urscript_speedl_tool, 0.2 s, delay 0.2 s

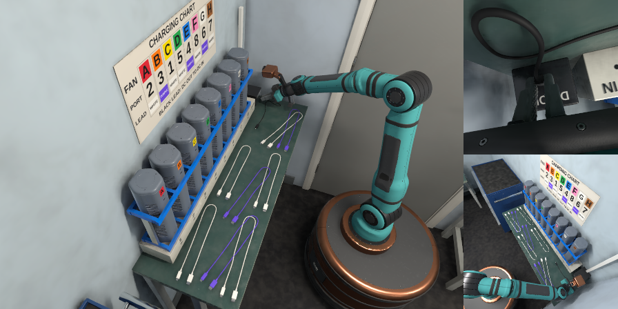R 176 1015 1303, -76 58 30, -37 0 -93, 11. Camera 1833, 0 75 66, 100 0 0

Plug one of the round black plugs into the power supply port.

speedl(in_tool([-0.013, -0.001, 0.018, 0.00, 0.00, 0.00]), a=5)
rq_move(255)
